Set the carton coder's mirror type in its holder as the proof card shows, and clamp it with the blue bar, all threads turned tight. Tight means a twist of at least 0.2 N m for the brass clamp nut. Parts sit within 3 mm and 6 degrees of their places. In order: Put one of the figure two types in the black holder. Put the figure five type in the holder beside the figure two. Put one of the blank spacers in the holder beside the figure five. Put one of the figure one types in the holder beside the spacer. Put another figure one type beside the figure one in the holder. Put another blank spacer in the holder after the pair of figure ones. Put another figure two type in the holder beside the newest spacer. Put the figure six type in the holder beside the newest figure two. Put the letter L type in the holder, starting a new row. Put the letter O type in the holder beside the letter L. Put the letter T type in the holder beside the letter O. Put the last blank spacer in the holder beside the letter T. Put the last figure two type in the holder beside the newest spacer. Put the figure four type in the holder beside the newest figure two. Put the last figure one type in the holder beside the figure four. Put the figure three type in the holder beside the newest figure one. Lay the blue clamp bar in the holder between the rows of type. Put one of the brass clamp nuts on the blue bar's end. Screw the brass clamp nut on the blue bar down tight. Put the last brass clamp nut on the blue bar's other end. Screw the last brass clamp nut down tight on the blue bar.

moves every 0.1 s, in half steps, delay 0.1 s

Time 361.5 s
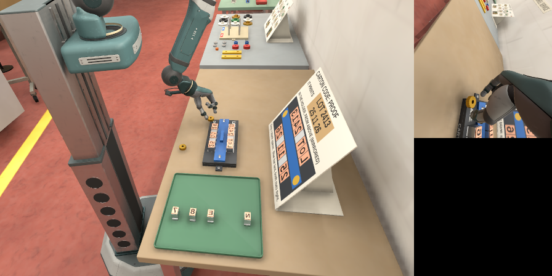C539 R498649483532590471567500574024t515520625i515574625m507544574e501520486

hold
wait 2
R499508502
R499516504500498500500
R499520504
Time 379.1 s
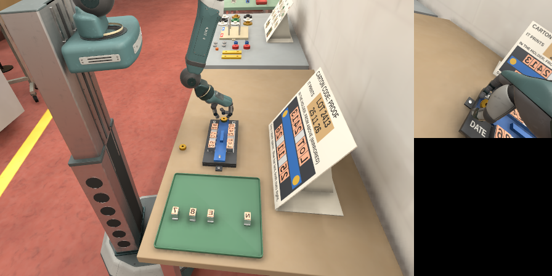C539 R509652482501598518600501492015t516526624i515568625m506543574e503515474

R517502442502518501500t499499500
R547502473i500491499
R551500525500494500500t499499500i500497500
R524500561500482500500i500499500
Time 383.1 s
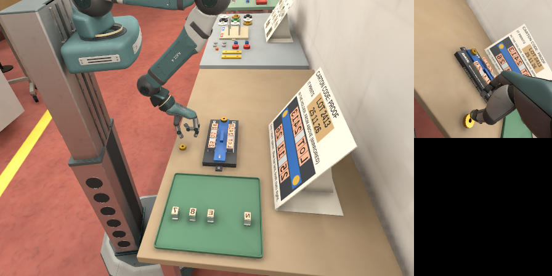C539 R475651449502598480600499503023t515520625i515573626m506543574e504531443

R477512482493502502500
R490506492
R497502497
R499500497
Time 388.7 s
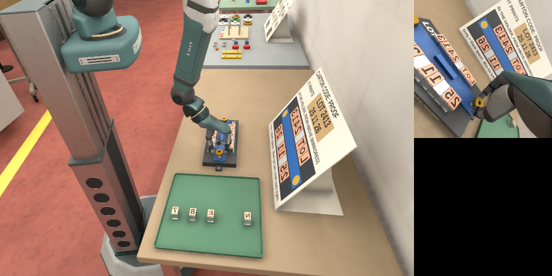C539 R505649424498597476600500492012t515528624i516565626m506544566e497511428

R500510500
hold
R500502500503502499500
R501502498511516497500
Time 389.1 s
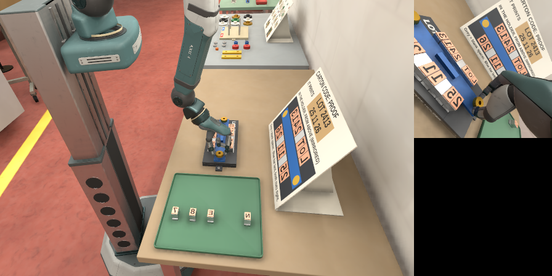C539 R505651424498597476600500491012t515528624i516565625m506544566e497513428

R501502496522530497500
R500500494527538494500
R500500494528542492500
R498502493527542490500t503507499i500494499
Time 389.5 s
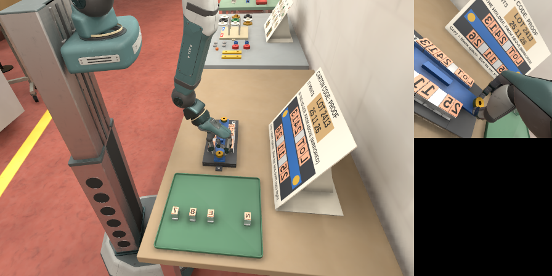C539 R505651424497600491596500471012t514527624i516565625m506544566e496512426

R497502495522538490500
R499502497515524494500
hold
R501500498
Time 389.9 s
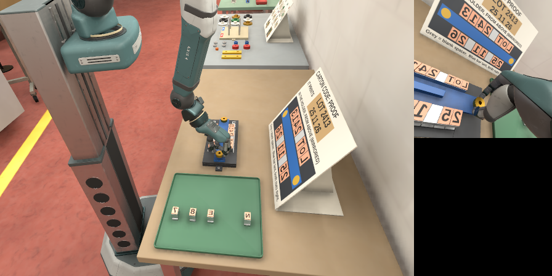C539 R505651424502600505587500451012t515528624i515565626m506544566e495512424

R501498498
R500496500
R500496500
R500496500
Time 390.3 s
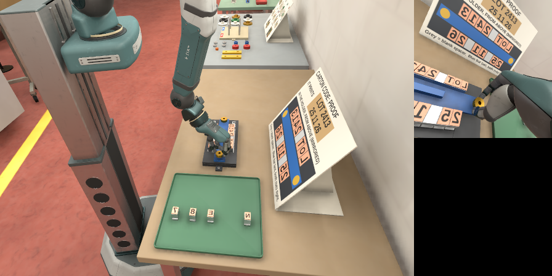C539 R505650424502600505587500451012t515527625i515565626m506544566e495512424

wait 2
Rt502505499i501495499
Rt500502500i500498500
Rt500499500i500501500
Rt500497500i500503500
Rt500495500i500505500
Rt500494499i500507499m500500502
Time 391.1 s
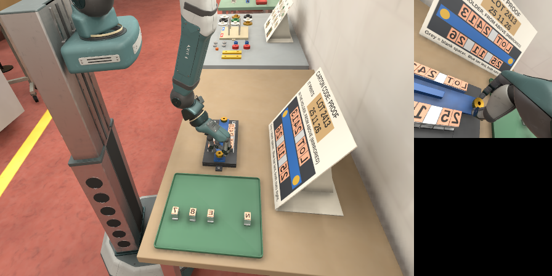C539 R505650424502600505587500451016t515525625i515567626m506544566e495511424

Rt500497499i500504499
Rm500500502
Rt500502500i500499500m500500507
R500504500t501507499i501494499m500500505
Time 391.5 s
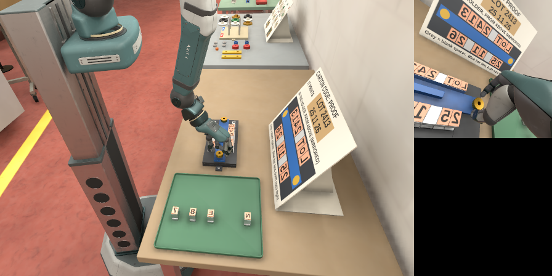C539 R505650424502600505587500451022t515521624i515572625m506544568e495511424

R499506497t500504500i500496500m500500505
R492504493500504500500t500504500i500496500m500500501
R487502483501508498500t499500501i499500501m500500501
R500500468500508500500t500505499i500495499m500500499
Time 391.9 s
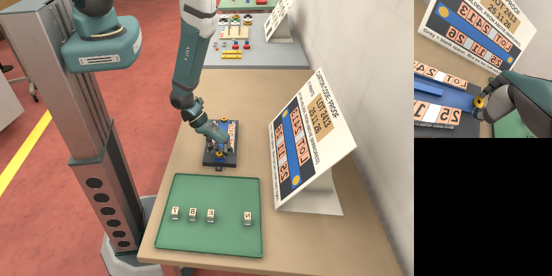C539 R504651423502600505586500449014t515526624i515568625m506543574e495512423

R521500467500506500500t500499500i500501500m500500501
R540500507500492500500
R541500556500480500500
R505498569498480499500
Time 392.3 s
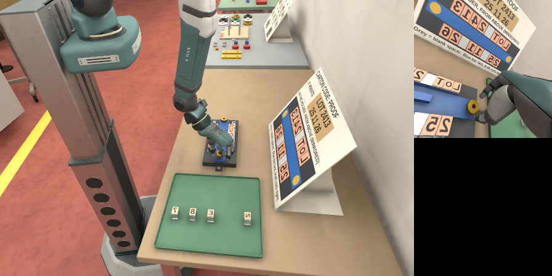C539 R508651421502600505587501450022t504519624i515568625m506543575e494512422

R465500549499492497500t513511500
R441502493500512500500
R450500441502524501500t502502500
R493500432502520501500t499500501
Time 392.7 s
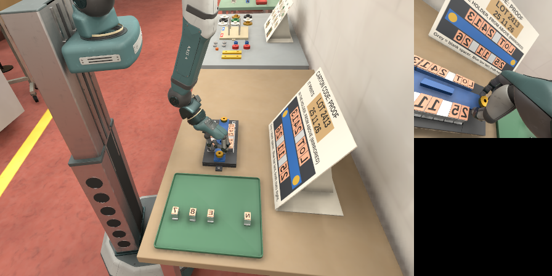C539 R503651426503600504587499451019t516526624i516576626m506543575e496513426

R535502452500508500500i500490499
R561500507500490500500t499499500i500497500
R551500557499478502500
R507498568498480499500
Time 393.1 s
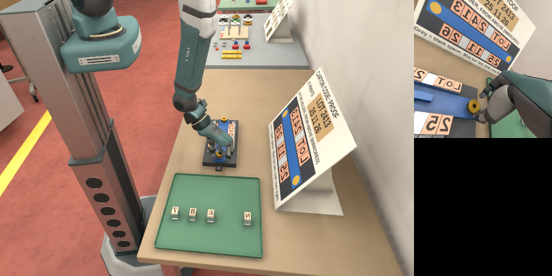C539 R508651422502600505587501450023t505518624i516568625m506543575e494512422

R464498545t511512500
R439500493500512500500
R449500443502524501500t501502500
R493502432502520501500
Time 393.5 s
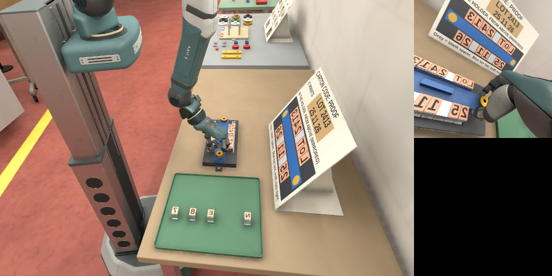C539 R503651426503600504587499451019t516526624i516576627m506543575e496513426

R535502451500508500500t499499500i499490498
R559500507500490500500i500497499
R551500557499478502500
R507500568498480499500
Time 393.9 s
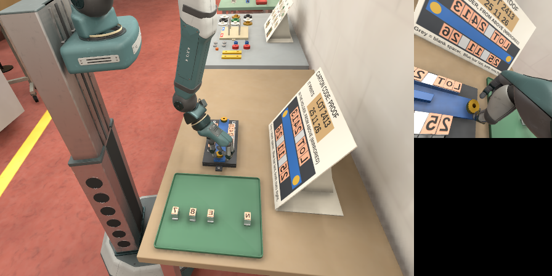C539 R508651422502600505587501450023t506518624i515568625m506543575e494512422

R464500545499492497500t511512499i500501500
R439500493500512500500t504506499
R449500443502524501500t501501500
R493502432502520501500t499499500i499497500
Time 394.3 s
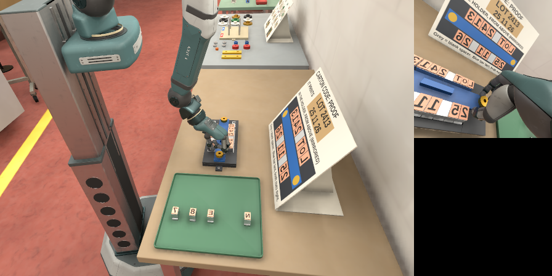C539 R503651426503600504587499451019t516526624i516577626m506543575e496513426

R535502452500508500500i499490499
R559500507500490500500
R551498557499478502500i500499500
R508498566498480499500t506504500
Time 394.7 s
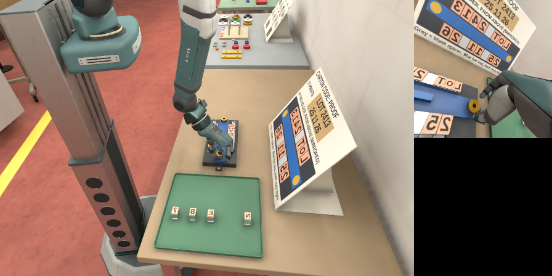C539 R508651422502600505587501450023t506518624i515568625m506543575e494512422

R464500545t510512500
R439502493500510500500
R446500446503524499500t501502500
R483502450502518501500t499499500
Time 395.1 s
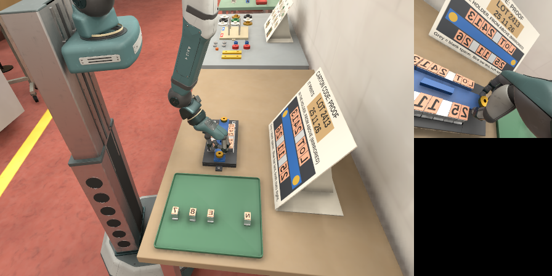C539 R503651426503600504587499452018t516526624i516576627m506543575e496514426

R514502477502504501500i499490498
R525500496
Ri500499500
hold
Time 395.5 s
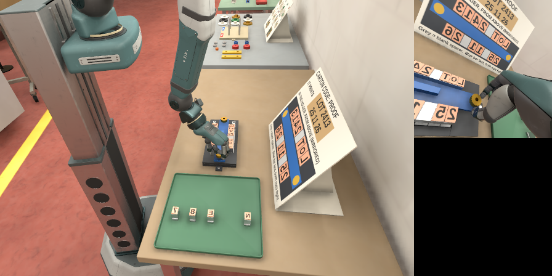C539 R504651422503600505585500448015t515525624i515567625m506543575e494513422

R499498497500498500500
hold
hold
R500500500500500500500
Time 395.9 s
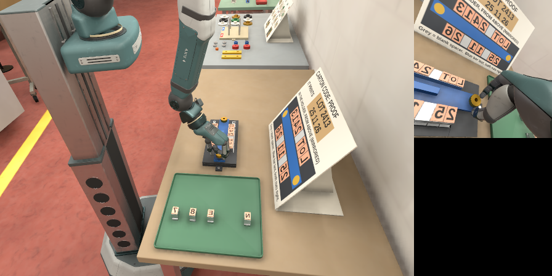C539 R504651422503600504585500448016t515525624i515568625m506543575e494513422

hold
hold
hold
R497500503
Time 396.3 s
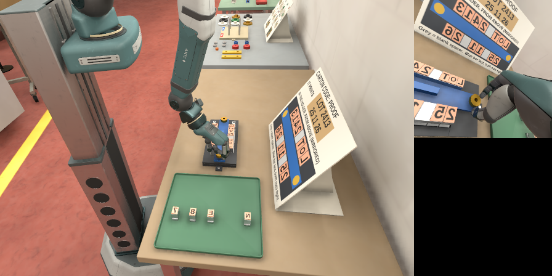C539 R504651422503600504585500448016t515525624i515568625m506543575e494513422

R496498501
R508498482500504500500
R526500471
R541500509500492500500
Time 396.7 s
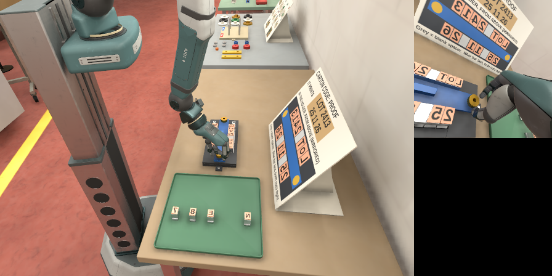C539 R505651420503600504585500447016t515525624i515568625m506543575e494512421

R541500556500480500500
R505498569500482500500t507505500
R465498549t512513500
R439500493500510500500t504507499
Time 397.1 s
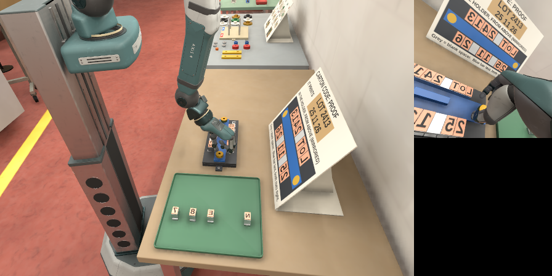C539 R508651429502600504590500455018t514522625i515568625m506543575e497512427

R448502441501524498500t500502500
R491502432500520500500t499499500
R537502453i500490498
R561500507500490500500i500497499
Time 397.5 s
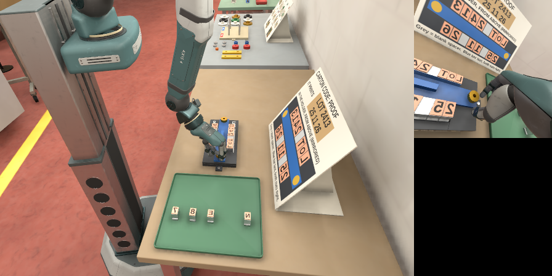C539 R503651420503600505584500446015t516526624i515569626m506543575e494513420

R551500557499478502500i499500500
R507498568500480500500
R464498545t511512500
R439500493501510498500t503506499
